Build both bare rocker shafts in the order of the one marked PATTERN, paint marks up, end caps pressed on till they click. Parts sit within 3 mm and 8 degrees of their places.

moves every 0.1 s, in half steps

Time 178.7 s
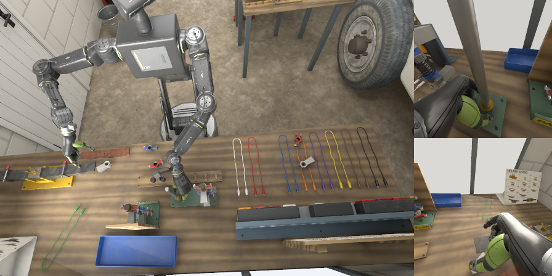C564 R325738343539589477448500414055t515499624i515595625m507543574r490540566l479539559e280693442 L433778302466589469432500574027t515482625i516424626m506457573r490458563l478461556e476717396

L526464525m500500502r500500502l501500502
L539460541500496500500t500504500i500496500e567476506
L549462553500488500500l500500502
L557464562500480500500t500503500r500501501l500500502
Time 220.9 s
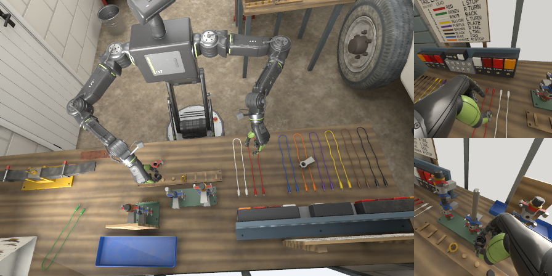C564 R415745320544589510522500402012t515528624i515565625m507545563r490543556l478542551e329704391 L523737346464589472439500579020t515477625i516428626m506457575r490460566l479461560e560694448

R531408477e532454473
R532408473
R529412473
R525418474
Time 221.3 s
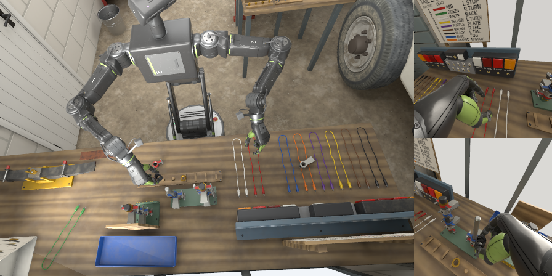C564 R422726314544589510522500403012t515528624i515565625m507545563r490543556l478542551e337695385 L523737346464589472439500579020t515477625i516428626m506457575r490460566l479461560e560694448

R520434480
R514448486
R507468493
R501486499
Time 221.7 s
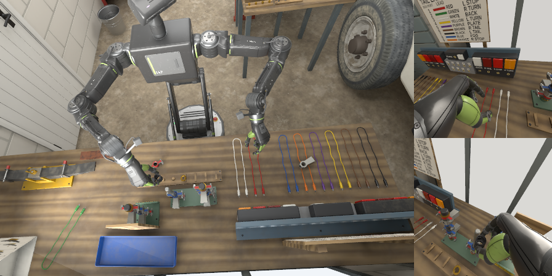C564 R425717311544589510522500403012t515528624i515565625m507545563r490543556l478542551e343690382 L523737346464589472439500579020t515477625i516428626m506457575r490460566l479461560e560694448

hold
hold
R517498474
R535500450
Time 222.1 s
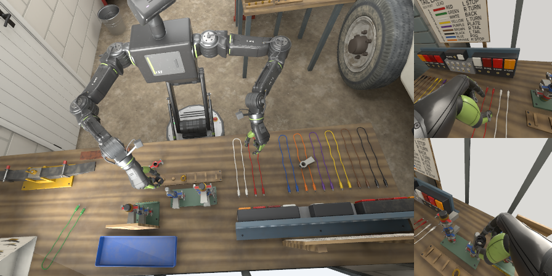C564 R427716307544589510522500403012t515528624i515565625m507545563r490543556l478542551e346689381 L523737346464589472439500579020t515477625i516428626m506457575r490460566l479461560e560694448

R536502454
R524504470
R508504486
R499506499
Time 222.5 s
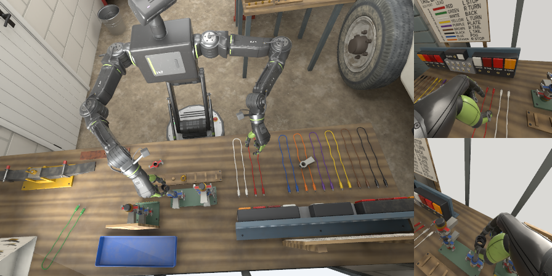C564 R432718301544589511522500403012t515528624i515565625m507545563r490543556l478542551e357690378 L524738346464589473439500579020t515477625i516428626m506457575r490460566l479461560e560694448

R494508503
R497512503
R500516503
R500522503e500506500
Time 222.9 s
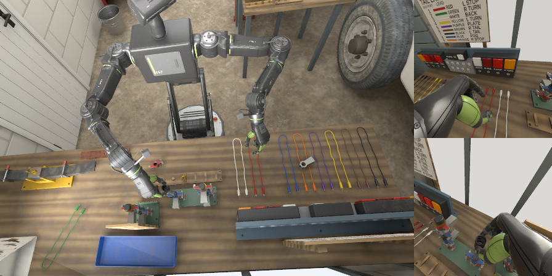C564 R432721301544589510522500403012t515528624i515565625m507545563r490543556l478542551e356691378 L523737346464589472439500579020t515477625i516428626m506457575r490460566l479461560e560694449

R497536503
R497552503
R496572504
R497576503
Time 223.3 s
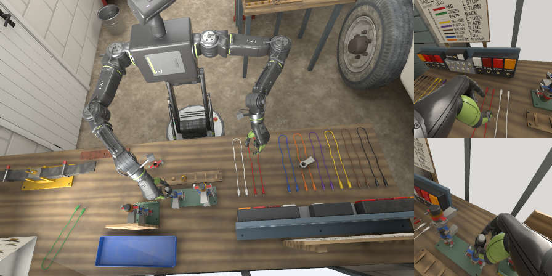C564 R432735301544589510522500403012t515528624i515565625m507545563r490543556l478542551e355697379 L523737346464589472439500579020t515477625i516428626m506457575r490460566l479461560e560694448

R497582503
R497578503
R497560503e509526503
R497538503t501507499i501493498
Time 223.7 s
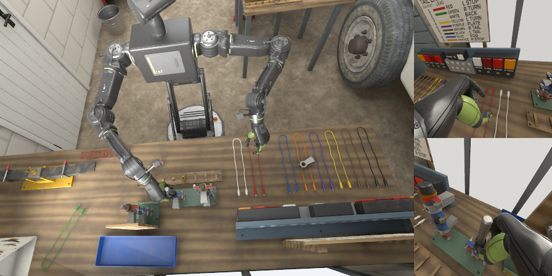C564 R432750301544589510522500402012t515528624i515565625m507545563r490543556l478542551e356705380 L523737346464589472439500579020t515477625i516428626m506457575r490460566l479461560e560693448

R497518503t500502500i500498500
R499508504t500499500i500501500
R500500503t500497500i500503500
Rt500495500i500505500
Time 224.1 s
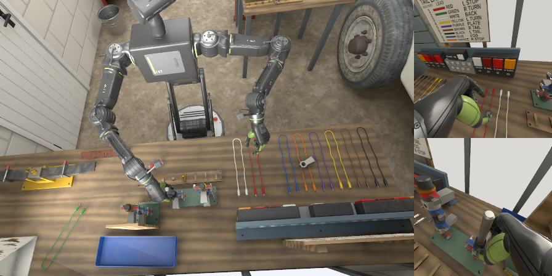C564 R432752301544589510522500402016t515525624i515567625m507545563r490543556l478542551e356706380 L523737346464589472439500579020t515477625i516428626m506457575r490460566l479461560e560693449

Ri500504500
Rt500498500i500504500m500499504r500498504l500500502
Ri500502500m500498507r500499503l500499503
Rm500498507r500498507l501497504
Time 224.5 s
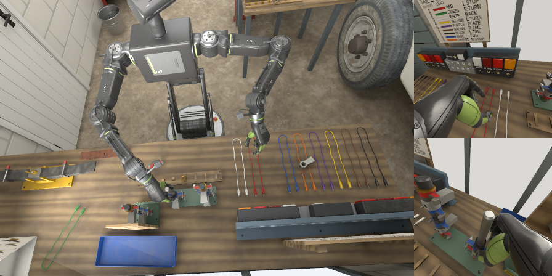C564 R432752301544589510522500402020t515522624i515572626m507543568r490542559l478541553e357706380 L523737346464589472439500579020t515477625i516428626m506457575r490460566l479461560e560693449

Rm500500506r500500504l501498505
R497496503t500499500m500501505r500500504l500500503
Rr500500502l500500503
Rr500500502
R497498503
